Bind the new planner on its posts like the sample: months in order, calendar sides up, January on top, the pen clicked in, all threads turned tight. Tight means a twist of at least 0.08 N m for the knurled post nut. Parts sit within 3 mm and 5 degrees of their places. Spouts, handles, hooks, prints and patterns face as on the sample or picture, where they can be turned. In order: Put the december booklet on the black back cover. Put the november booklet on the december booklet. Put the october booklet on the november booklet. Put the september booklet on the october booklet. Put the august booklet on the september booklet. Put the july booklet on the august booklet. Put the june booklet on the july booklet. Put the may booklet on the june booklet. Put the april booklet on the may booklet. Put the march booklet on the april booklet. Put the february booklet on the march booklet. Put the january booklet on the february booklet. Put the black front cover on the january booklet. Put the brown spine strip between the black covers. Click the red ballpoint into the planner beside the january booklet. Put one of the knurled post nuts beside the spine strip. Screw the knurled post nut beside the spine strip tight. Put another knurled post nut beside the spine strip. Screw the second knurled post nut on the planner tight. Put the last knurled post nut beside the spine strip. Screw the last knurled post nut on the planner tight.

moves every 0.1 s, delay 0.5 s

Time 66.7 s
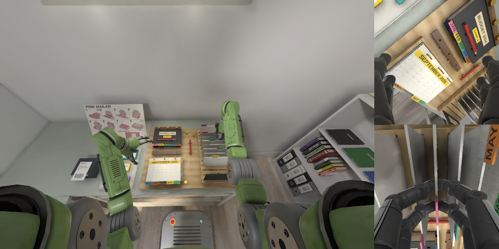C550 R554670368500600500501500400000t519494645i518506646m482506645r482494644e550616291 L434658336521593530553463576126t518574647i518426647m482426647r482574647e447631250

R446484496503500500500
R446484496503500501500
R447483496504500501500
R447483495504500501500
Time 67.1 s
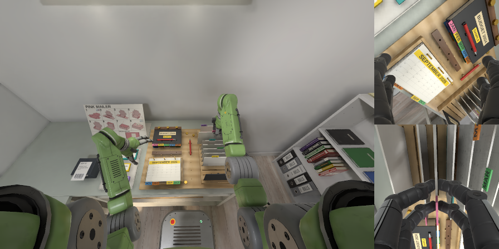C550 R544658368500600502501502400000t519494645i518506646m482506645r482494644e546612291 L434658336521593530553463576126t518574647i518426647m482426647r482574647e446631250

R447483495504500501500
R447484495504500501500
R453489492507500500500
R465498486513500500500
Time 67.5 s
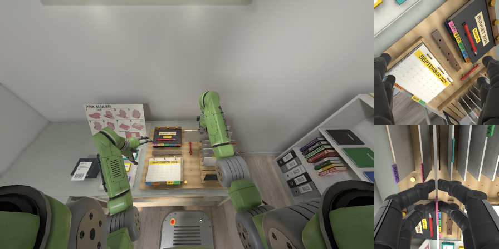C550 R519651366500600508501508400000t519494645i518506646m482506645r482494644e536611290 L434658336521593530553463576126t518574647i518426647m482426647r482574647e447631250

R478507480518500501500
R490511478519499501500
R496514477519499501500
R498515479520500501500
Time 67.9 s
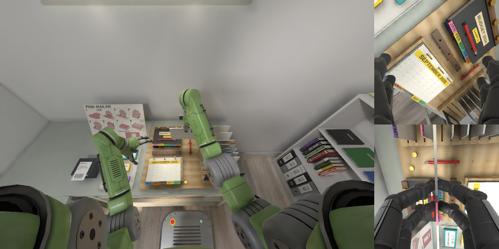C550 R497644365500599514501514401000t519494645i518506646m482506645r482494644e526610290 L434658336521593530553463576126t518574647i518426647m482426647r482574647e447631250

R497516479520500501500
R496516477519500500500
R497516474519500500500
R498516471520500500500
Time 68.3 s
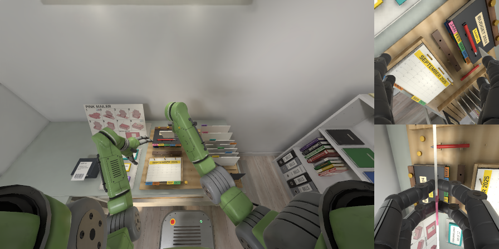C550 R488647358500593538502538407000t519494645i518506646m482506645r482494644e528623274 L434658336521593530553463576126t518574647i518426647m482426647r482574647e447631250

R498517467520500501500
R499518464520500501500
R499518461520500501500
R499519459519500500500
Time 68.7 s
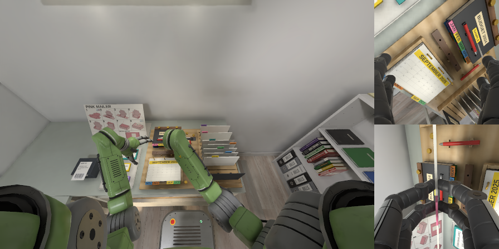C550 R486654350500578562501562422000t519494645i518506646m482506645r482494644e537634256 L434658336521593530553463576126t518574647i518426647m482426647r482574647e447631251

R499519458519500500500
R499520456519500501500
R496520457520500501500
R489521461520500500500
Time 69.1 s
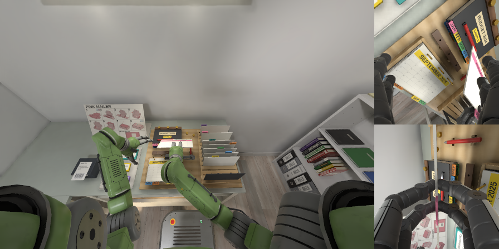C550 R485661337499557582501582443000t519494645i518506646m482506645r482494644e551639244 L434658336521593530553463576126t518574647i518426647m482426647r482574647e447631251

R478520468519500500500
R466519478516500500500
R462517486513501500500
R467515492510501500500
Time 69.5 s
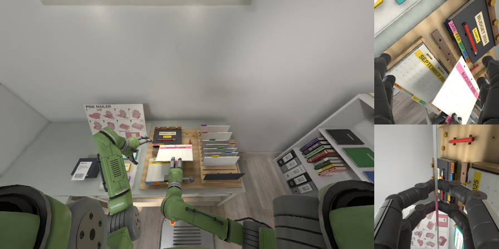C550 R484668319499533595501595467000t519494645i518506646m482506645r482494644e560641243 L434658336521593530553463576126t518574647i518426647m482426647r482574647e447631251

R478514495506500500500
R490514498
R498512499500500500500
hold
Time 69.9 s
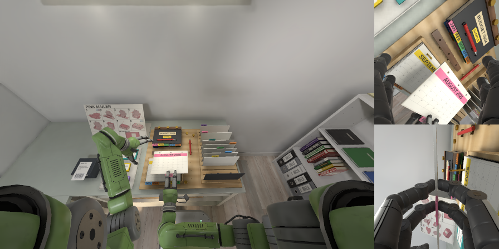C550 R474675308498507600501600494000t519494645i518506646m482506645r482494644e543644245 L434658336521593530553463576126t518574647i518426647m482426647r482574647e446631251

hold
hold
hold
R502502499
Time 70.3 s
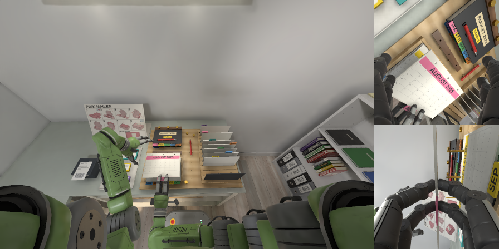C550 R466681306499498600501600502000t519494645i518506646m482506645r482494644e533643245 L435658336521593530553463576126t518574647i518426647m482426647r482574647e447631251

R502505498
R502506498
R502506498499500501500
R502506498
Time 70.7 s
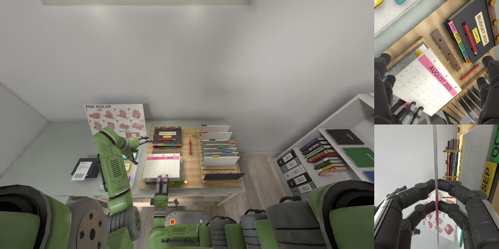C550 R466682306499499600501600501000t519494645i518506646m482506645r482494644e532643245 L434658336521593530553463576126t518574647i518426647m482426647r482574647e447631251

R501506499
R501506499
R501506500
hold
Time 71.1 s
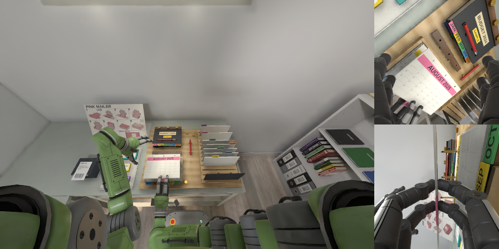C550 R466684306499499600501600501000t519494645i518506646m482506645r482494644e532643245 L434658336521593530553463576126t518574647i518426647m482426647r482574647e447631251

R501501499499500500500
hold
hold
hold
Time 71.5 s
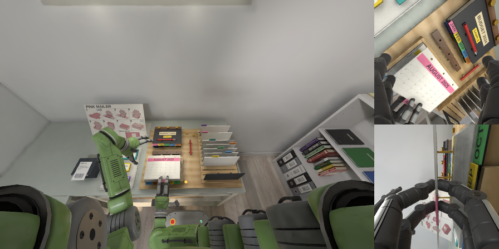C550 R466687305499500600501600500000t519494645i518506646m482506645r482494644e530643245 L434658336521593530553463576126t518574647i518426647m482426647r482574647e447631251

R501500500497500500500
R501499501494500500500
R501499502490500500500
R501499502489500500500t500523485i500465475m500467477r500532479
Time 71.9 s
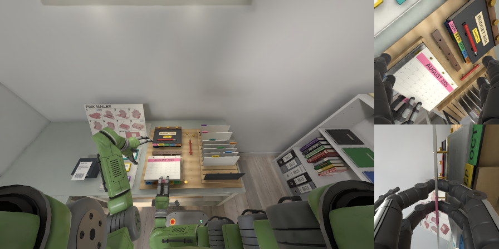C550 R466688305499501600501600499000t519494645i518506646m482506645r482494644e530643245 L434658336521593530553463576126t518574647i518426647m482426647r482574647e447631251

R501498501490500500500t500508496i500487494m500487494r500512495
R500498500492500501500t500499500i500500501m500500501r500500501
Rt500499500i500501500m500501500r500499500
R501499499t500499499i500501499m500501499r500499499
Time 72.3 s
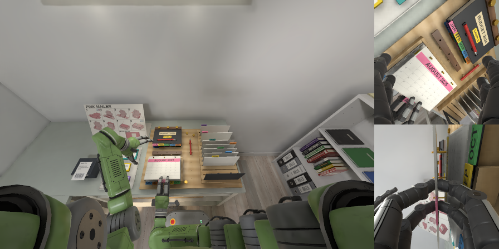C550 R467688306499507600501600493000t519494645i518506646m482506645r482494644e534644245 L434658336521593530553463576126t518574647i518426647m482426647r482574647e447631251

R501500497499499500500t500499500i500501499m500501499r500499499
R501501495
R501502493498500501500t500499500
R501503490497500501500t500500499
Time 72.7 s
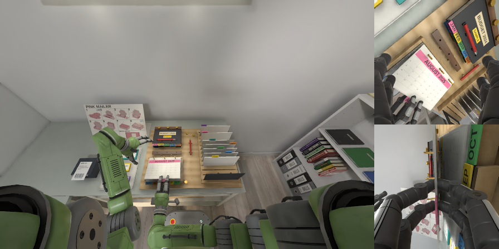C550 R466688306499521598501598479000t519492646i518508647m482508646r482492646e537643245 L434658336521593530553463576126t518574647i518426647m482426647r482574647e447631251

R501504487495500500500
R501504484495500500500t500501500
R504501483494500500500r500501500
R510497484494500500500
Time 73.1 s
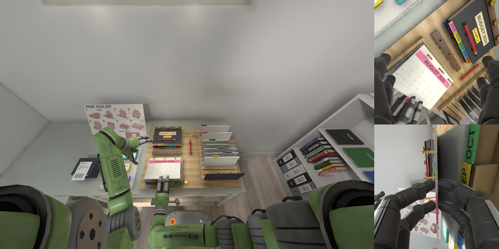C550 R467689305498522597501597478003t519491646i518509646m482509645r482491645e538644245 L434658336521593530553463576126t518574647i518426647m482426647r482574647e447631251

R520487490495500500500
R529479499495500500500t500498500i500503500m500501500r500499500
R534473513493500500500t500497501m500502501r500497501
R535472526490501500500
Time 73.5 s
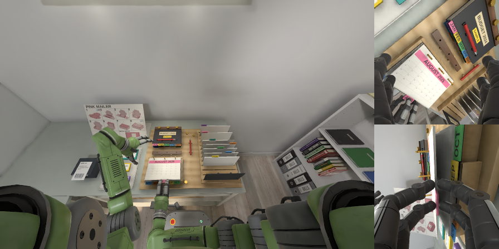C550 R467690299498529596500596471002t519491645i518509646m482510645r482491645e540643245 L434658336521593530553463576126t518574647i518426647m482426647r482574647e447631251

R532472536488501499500t500498501i500502501m500502501r500497501
R529473540487501499500r500498501
R528473542487500499500
R527474541487500500500
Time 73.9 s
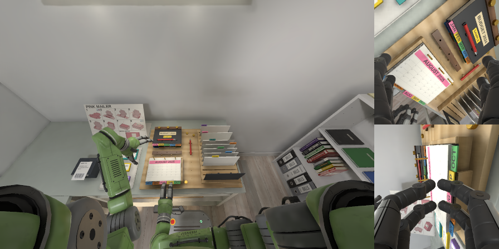C550 R474686296497536593501593464002t519491645i518509646m482510645r482492645e550643246 L434658336521593530553463576126t518574647i518426647m482426647r482574647e447631251

R527474542487501500500
R528474543486501500500
R530476542485500499500
R532478541485500499500
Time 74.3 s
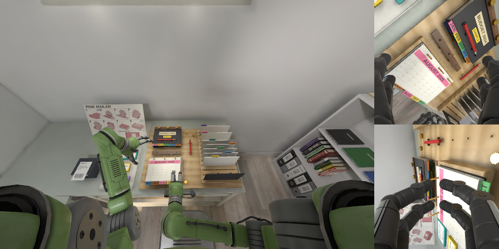C550 R488674312498555584501584445008t519488646i518513647m482512646r482488646e564639240 L434658336521593530553463576126t518574647i518426647m482426647r482574647e446631251

R536481540484500499500
R539485538482501499500
R541489533481500499500
R543493530481500499500
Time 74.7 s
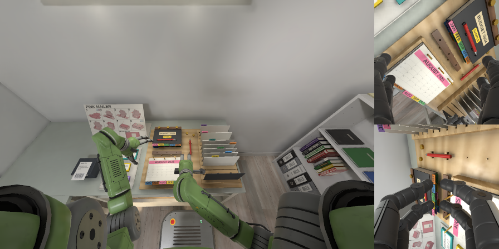C550 R500663329498571571501571429009t519488646i518513647m482512646r482488647e557637237 L434658336521593531553463576126t518574647i518426647m482426647r482574647e447631251

R543497526481500499500
R544499523481500499500
R543500521482500499500
R542501520482500499500
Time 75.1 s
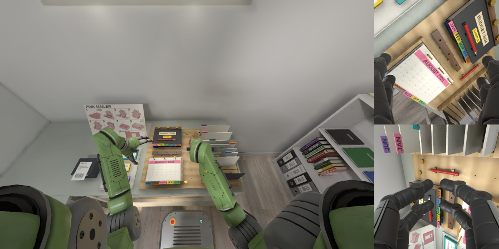C550 R515657345499586551501551414009t519488646i518513647m482512646r482488647e545633252 L434658336521593530553463576126t518574647i518426647m482426647r482574647e447631251

R537506516484500499500
R531510510487500499500
R522514503491500499500
R514513498495500499500
